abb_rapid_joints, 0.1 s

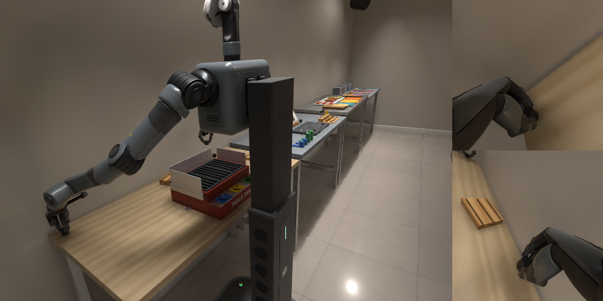R joints 7 47 -6 91 66 -61 -32, 559 -396 167, 0 0 -100, 83 56 0, 21, tips 17 29 123, 25 65 125, 6 66 124, -14 43 57. L joints 22 41 -21 48 61 -32 -16, 599 508 35, 0 0 -100, -100 1 0, 21, tips 17 -27 123, 25 -63 125, 6 -65 124, -13 -41 57. Torso joints 875. Base. Camera -505 809 656, 57 -75 -33, -81 -58 -6
T_ROB_R: MoveAbsJ [6.8,46.6,-5.7,91.2,65.7,-60.7,-32.0], vmax, fine, tool0;
T_ROB_R: g_MoveTo 20.6;
T_ROB_R: Set_thumb [16.8,28.6,123.4];
T_ROB_R: Set_index [25.2,65.2,124.8];
T_ROB_R: Set_middle [5.6,66.1,124.1];
T_ROB_R: Set_ring [-13.6,43.1,56.5];
T_ROB_L: MoveAbsJ [22.4,41.1,-20.8,48.3,60.6,-32.2,-16.2], vmax, fine, tool0;
T_ROB_L: g_MoveTo 20.6;
T_ROB_L: Set_thumb [16.7,-26.6,123.3];
T_ROB_L: Set_index [24.9,-62.8,124.7];
T_ROB_L: Set_middle [5.6,-64.6,124.4];
T_ROB_L: Set_ring [-13.4,-41.4,57.5];
Set_torso [874.9];
Set_base [0.0,0.0,0.0];

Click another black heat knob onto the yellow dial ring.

T_ROB_R: g_MoveTo 5.8;
T_ROB_R: Set_thumb [18.5,45.1,118.8];
T_ROB_R: Set_index [24.2,56.2,122.9];
T_ROB_R: Set_middle [5.6,59.2,121.3];
T_ROB_R: Set_ring [-13.5,42.8,55.8];
T_ROB_L: MoveAbsJ [20.1,42.9,-20.0,53.7,58.2,-34.1,-12.2], vmax, fine, tool0;
T_ROB_L: g_MoveTo 5.6;
T_ROB_L: Set_thumb [18.7,-41.7,119.4];
T_ROB_L: Set_index [24.0,-55.0,122.5];
T_ROB_L: Set_middle [5.6,-57.2,121.6];
T_ROB_L: Set_ring [-13.4,-42.1,56.2];
